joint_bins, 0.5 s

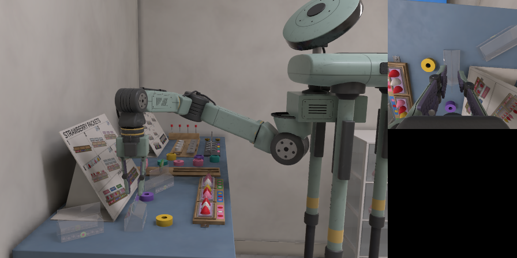R joints 23 108 -83 92 109 -96 -23, 699 226 111, -1 0 -100, 100 6 -1, 24. Torso joints 592. Base. Camera 468 1220 447, 6 -98 -16, -100 -6 1

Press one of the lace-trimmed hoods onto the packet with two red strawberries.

127 128 127 127 127 128 126 50 128 128 128 128
